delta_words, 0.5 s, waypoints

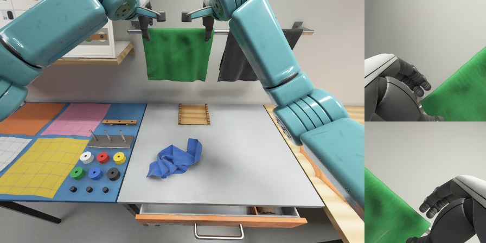R 81 114 543, 1 82 57, 1 -57 82, 45, tips 15 17 124, 21 77 126, 4 77 125. L -112 114 546, 1 82 57, -1 57 -82, 46, tips 15 -16 124, 21 -77 125, 4 -77 125. Base. Head 0 45. Camera 1291, 0 71 71, 100 0 0

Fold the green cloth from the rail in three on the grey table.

R up 5 away 31 tipaway 0 close 1t500500500m500500500 L right 1 up 4 away 31 tipaway 0 open 1t500500500i500500500 B500500500 E500500
